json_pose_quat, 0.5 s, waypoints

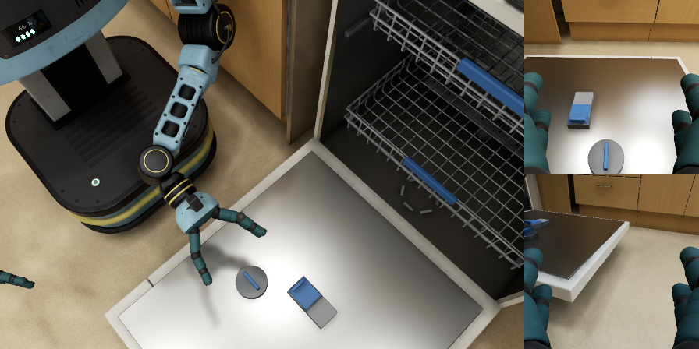R 274 -417 300, 95 32 -7, 32 -95 5, 112, tips 19 -66 131, 19 66 131, -19 66 131, -19 -66 131. L 524 -10 388, 95 1 -30, 1 -100 0, 112, tips 19 66 131, 19 -66 131, -19 -66 131, -19 66 131. Camera 741 -92 1239, -32 25 -91, 67 74 -3
{"right": {"position": [0.274, -0.417, 0.300], "rotation": [0.093, -0.718, -0.136, -0.676], "gripper": 0.112, "thumb": [0.019, -0.066, 0.131], "index": [0.019, 0.066, 0.131], "middle": [-0.019, 0.066, 0.131], "ring": [-0.019, -0.066, 0.131]}, "left": {"position": [0.524, -0.010, 0.388], "rotation": [0.003, -0.805, -0.004, -0.593], "gripper": 0.112, "thumb": [0.019, 0.066, 0.131], "index": [0.019, -0.066, 0.131], "middle": [-0.019, -0.066, 0.131], "ring": [-0.019, 0.066, 0.131]}}

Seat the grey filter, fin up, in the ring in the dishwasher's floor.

{"right": {"position": [0.274, -0.417, 0.207]}, "left": {"position": [0.524, -0.010, 0.389], "rotation": [0.003, -0.804, -0.005, -0.594]}}
